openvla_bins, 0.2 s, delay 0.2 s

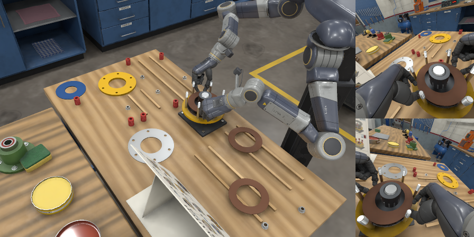R 103 -125 1269, 0 92 39, -99 6 -14, 6, tips 14 32 124, 15 62 126, 6 44 74, -9 40 66, -19 34 61. L 121 -20 1162, -8 41 91, 99 -2 10, 6, tips 14 -32 124, 15 -62 125, 6 -44 74, -10 -40 66, -19 -34 60. Base. Camera 896, 4 -72 -70

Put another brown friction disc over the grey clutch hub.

128 128 128 128 128 128 14 128 128 128 128 128 128 128 128 128 128 128 128 128 128 128 128 128 128 128 128 128 13 128 128 128 128 128 128 128 128 128 128 128 128 128 128 128 128 128 128
